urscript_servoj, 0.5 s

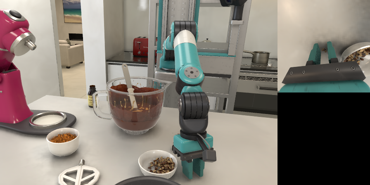R joints -9 68 60 -5 45 161, 850 21 19, 12 8 -99, 52 -85 0, 22. Torso joints 775. Camera 1377 -13 418, -92 -22 -32, -23 97 1
servoj([-0.1655, 1.1810, 1.0430, -0.0817, 0.7814, 2.8167])
rq_move(195)
set_torso([0.775])

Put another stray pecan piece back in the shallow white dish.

servoj([-0.1713, 1.1976, 1.0193, -0.0630, 0.8068, 2.8518])
rq_move(235)
